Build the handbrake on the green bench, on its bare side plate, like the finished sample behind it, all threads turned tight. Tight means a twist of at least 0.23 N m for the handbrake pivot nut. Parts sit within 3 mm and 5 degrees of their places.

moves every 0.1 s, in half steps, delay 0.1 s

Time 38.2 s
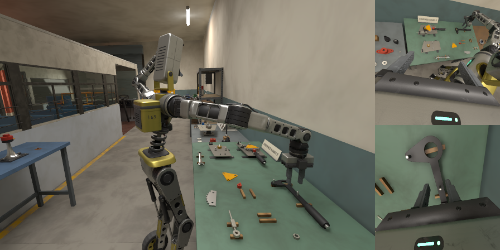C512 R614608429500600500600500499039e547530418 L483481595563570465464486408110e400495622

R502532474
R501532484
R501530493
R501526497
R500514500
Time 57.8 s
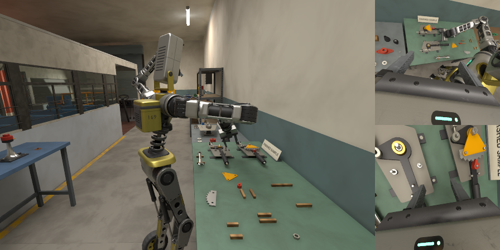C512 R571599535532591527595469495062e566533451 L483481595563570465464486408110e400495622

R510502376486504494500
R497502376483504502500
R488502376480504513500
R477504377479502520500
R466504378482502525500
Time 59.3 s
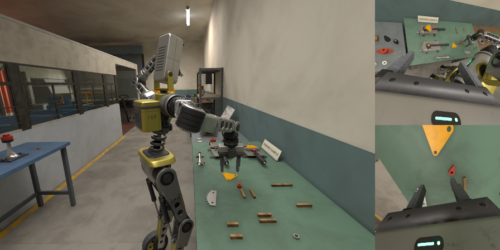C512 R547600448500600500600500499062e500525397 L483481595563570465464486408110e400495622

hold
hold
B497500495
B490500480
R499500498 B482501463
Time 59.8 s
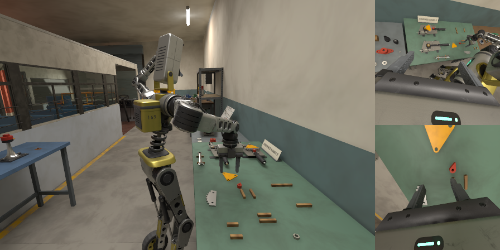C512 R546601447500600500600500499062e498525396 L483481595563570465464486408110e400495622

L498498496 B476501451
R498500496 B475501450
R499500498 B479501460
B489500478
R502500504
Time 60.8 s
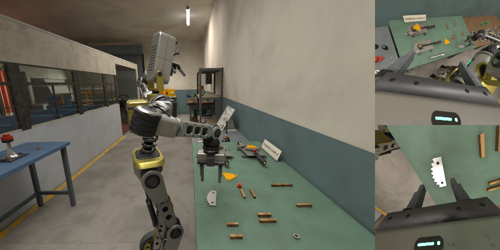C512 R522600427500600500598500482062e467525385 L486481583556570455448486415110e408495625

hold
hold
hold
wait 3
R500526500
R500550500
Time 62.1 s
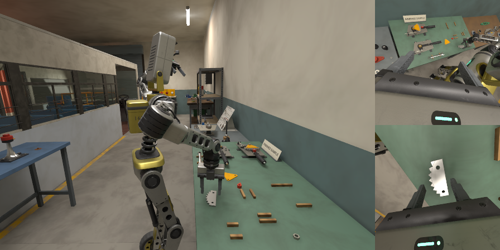C512 R522616427500600500598500482062e475526385 L486481583556570455448486415110e408495625

R500530500
R500516500
hold
R500500500
hold
R500500500500500500460
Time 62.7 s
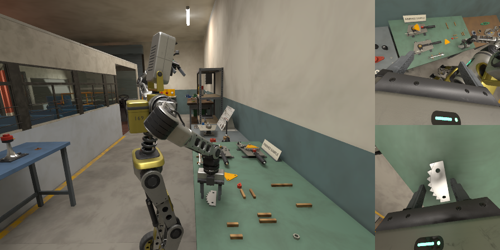C512 R522621427500600500598500482062e479526385 L486481583556570455448486415110e408495625

R500500500500500500460
R500500500500500500460
R500500500500500500490
R500500500500500500490
R500500500500500500490
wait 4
R501472502
R504444512500498500500
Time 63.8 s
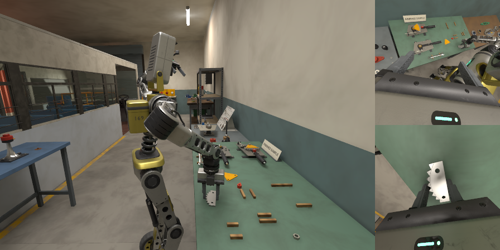C512 R522621427500600500598500482044e479526385 L486481583556570455448486415110e408495625

R511442544500488500500
R522452578500476500500
R530468602500468500500
R533484611500464500500
R533490616500460500500
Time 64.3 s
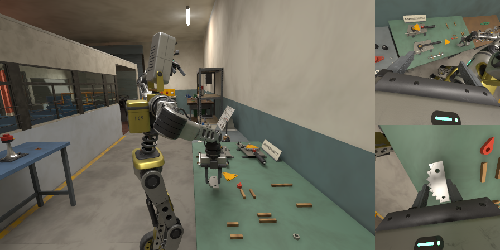C512 R527609442500600500600500497044e490527386 L486481583556570455448486415110e408495625

R533490616502456499500e639508568
R533490616502452499500
R531488617500450500500
R529488618500450500500
R528488616502448499500
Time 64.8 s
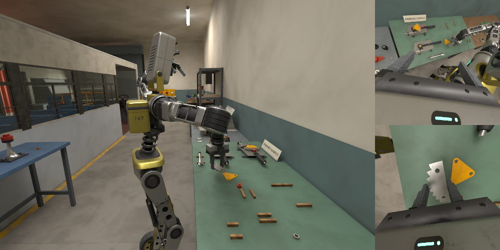C512 R536606474500600499592501539044e527529406 L486481583556570455448487415110e408495625

R527490617502448499500
R525490618502446499500
R525488618500446500500e545494614
R524488616500446500500e534492618
R524488616502448499500e522494612
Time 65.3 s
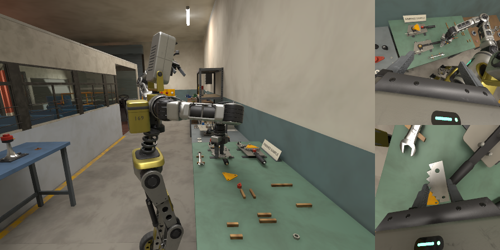C512 R544604506500600499561501579044e546529437 L486481583556570455448487415110e408494625

R522488617502450499500
R523488619502452499500
R524490616500456500500
R523492605502462499500
R518500587502470499500
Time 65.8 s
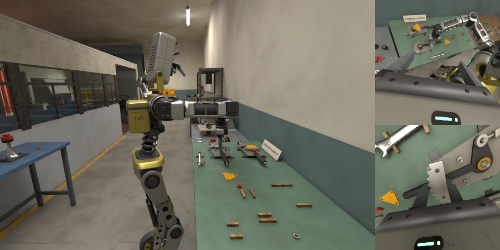C512 R551601538500600499519501598044e549529469 L486481583556570455448486415110e408495625

R512516554502480499500
R508528525502486499500
R505522506
hold
R500500500
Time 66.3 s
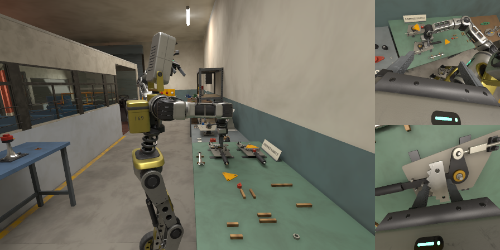C512 R555605552500600500500500600044e546533482 L486481583556570455448486415110e408495625

hold
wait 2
R499506498
R499514498
R500520500
R500522500499500498500
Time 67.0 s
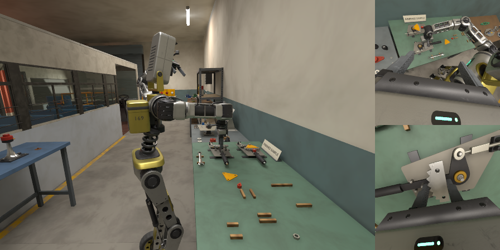C512 R554607552500600500501500600044e546534482 L486481583556570455448486415110e408495625

R500522500
R498522501
R498512501
hold
hold
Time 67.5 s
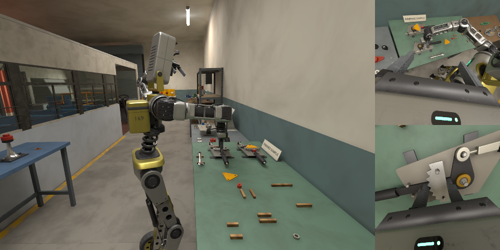C512 R555612552501600500501500600044e545537483 L486481583556570455448486415110e408495625

R498502501498500501510
R498502501500500500508
R500502500501500502500
hold
R500500500500500500500
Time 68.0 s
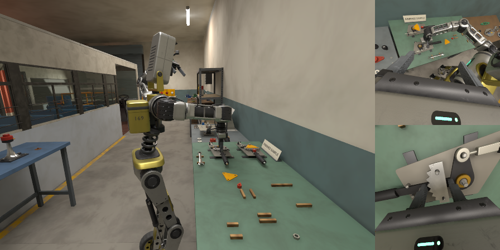C512 R555612552500600500501500600052e545537484 L486481583556570455448486415110e408495625

hold
R500500500
hold
hold
R500472500
R501444493500502500500
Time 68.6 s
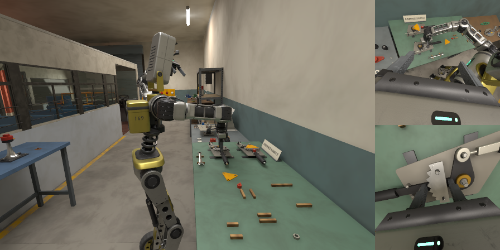C512 R554612552500600499501501600052e545537483 L486481583556570455448486415110e408495625

R500438464501514502500
R499450433504526503500
R502472411513540500500
R504494403521552493500
R507506409525556487500
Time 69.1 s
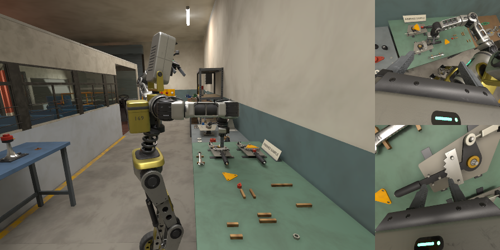C512 R555600536502600507525493597052e549529466 L486481583556570455448486415110e408495625

R506506420528554481500
R505504427529552478500
R506502429527554477500
R507502427522556482500
R507504422520558490500
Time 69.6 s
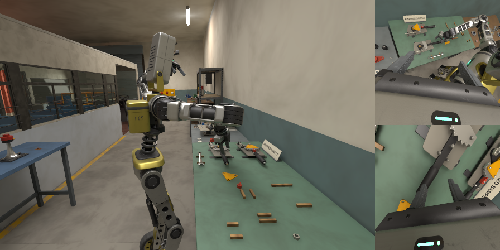C512 R556600517527593524561465571052e545531434 L486481583556570455448486415110e408495625

R504506417516560501500e462510427
R502506411515562508500e459500433
R501506410514564511500
R501506410515562512500
R502506411518558518500
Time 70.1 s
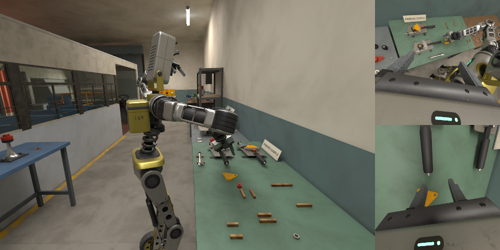C512 R556602491540590517590458514052e533533413 L486481583556570455448486415110e408495625

R498508413522552525500
R495508417529546530500
R495508417536542531500
R497506411541542524500
R501502407541544515500
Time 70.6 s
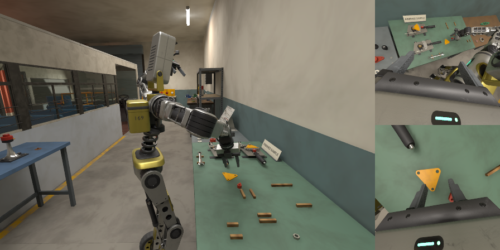C512 R555604467526592528592485462052e510530394 L486481583556570455448486415110e408495625

R503502406532542506500
R505506414522536500500e418486477
R503514440512526498500
R503520467505518497500
R502516486502510499500
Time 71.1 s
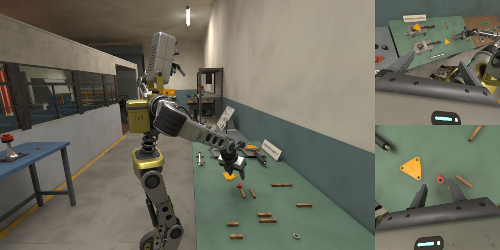C512 R555606446535585539574500433052e486525386 L486481583556570455448486415110e408495625

hold
hold
hold
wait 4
R501500502
hold
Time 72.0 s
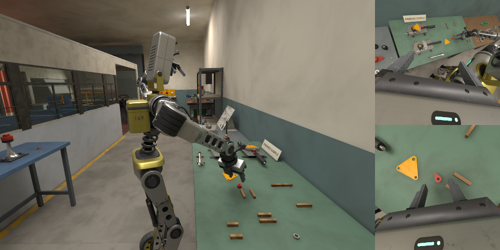C512 R556607445536585538572500431052e486525386 L486481583556570455448486415110e408495625

hold
hold
R508520507500500500482
R515540517
R516544519
R515536515
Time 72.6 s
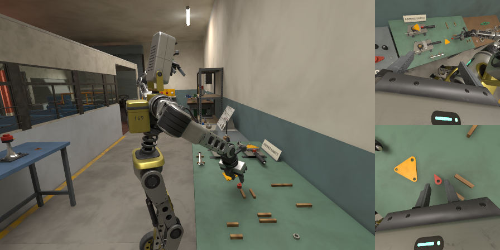C512 R557612447536585538572500431034e491526387 L486481583556570455448486415110e408495625

R513530511
R513526511
R505516506
R501504502
hold
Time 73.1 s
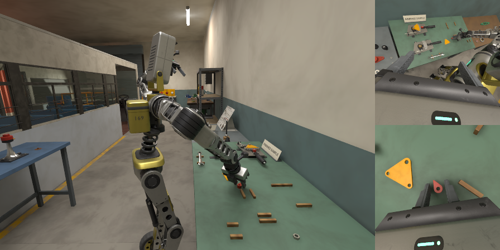C512 R561620450536585538572500431034e500529389 L486481583556570455448486415110e408495625

hold
R500500500500502500466
hold
hold
hold
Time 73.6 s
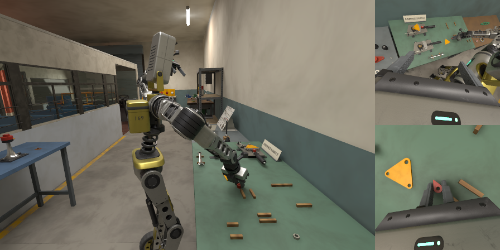C512 R561620450537585538572500430020e500529389 L486481583556570455448486415110e408495625

hold
hold
R501470502
R500442513500498500500
R496440549500494500500
R495454586500490500500
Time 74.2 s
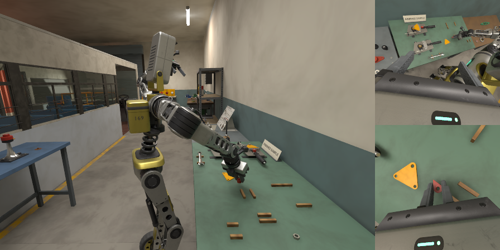C512 R561612452536585538572500431020e497527388 L486481583556570455448486415110e408495625

R493470609500486500500
R491482622500484500500
R491486626500482500500e596516554
R490488624500480500500e593514562
R492486624500480500500e590514575
